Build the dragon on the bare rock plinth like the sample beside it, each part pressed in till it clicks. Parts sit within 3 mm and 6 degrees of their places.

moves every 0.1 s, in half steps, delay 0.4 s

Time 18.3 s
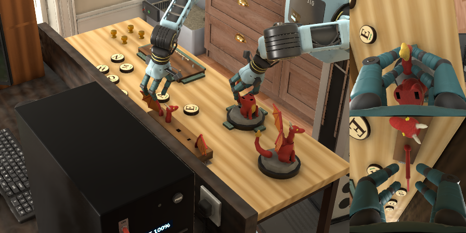C535 R485764662486598511438499422028t519478631i519522631m481522631r481479631e528690722 L557773674464589526590527535008t518511630i519488630m481486631r481514630e574683596

L502500499
Le499492502
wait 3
R505516497 L504504501
R505536495501502498500 L504508501
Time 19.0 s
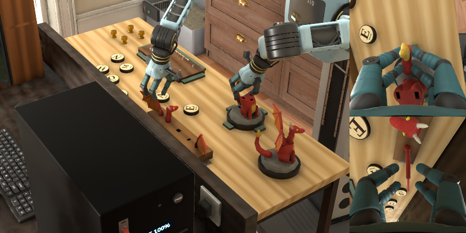C535 R485764663485598511438499422028t519478631i519522631m481522631r481479631e528690722 L557773674464589526590527535008t518511630i519488630m481486631r481514630e574682595

R505556495 L504512501
R505566495t500505500i500495500m500496500r500504500 L502512501
R505560497 L502512501
R504546499t500505500m500496500r500504500 L502512501
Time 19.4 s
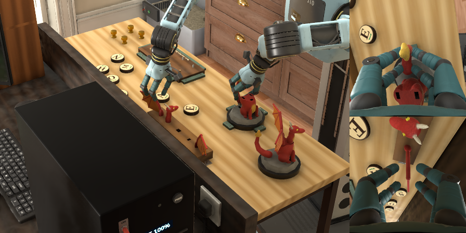C535 R485765662485598511438499422028t519478631i519522631m481522631r481479631e528690722 L557773674464590526590527535008t518511630i519488630m481486631r481514630e574682596

R504528499t500505500i500495500m500496500r500504500 L502510501
Rt500505500i500496500m500496500r500504500 L502510499
Rt500505500i500496500m500496500r500504500
Rt500505500i500496500m500496500r500504500
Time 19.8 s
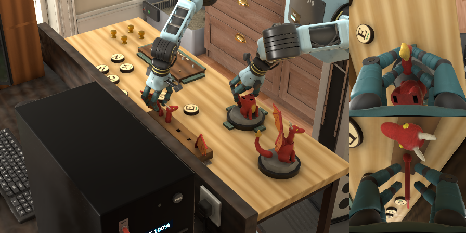C535 R486776662487598511437500422020t519482631i519518631m481519631r481482631e529696719 L557776674464590526590527535008t518511630i519488630m481486631r481514630e574684596

Rt500503500i500496500m500496500r500504500 L502500501
Rt500499500i500501500m500496500r500504500
Rm500496500r500504500
Rm500496500r500504500 Lt501469480i500546453
